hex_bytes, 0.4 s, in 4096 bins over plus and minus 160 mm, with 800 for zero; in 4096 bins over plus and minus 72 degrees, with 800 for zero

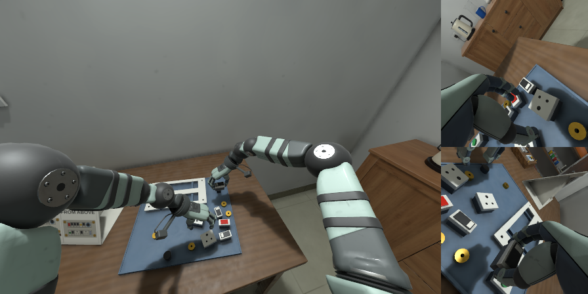R -4 531 435, 0 100 0, -98 0 -22, 38, tips 12 14 104, 19 65 105, 5 65 105, -8 36 47. L -68 528 256, 1 100 0, -99 1 -13, 56, tips 13 -5 104, 20 -73 105, 5 -74 106, -8 -34 55. Base. Camera 1413, 0 59 81, 100 0 0

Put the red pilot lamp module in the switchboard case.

7FC7F9803800800800B5C80080080080080080080080080080080080064445C8EB7F77F68784E5800800800800800800800800800800800800800800800
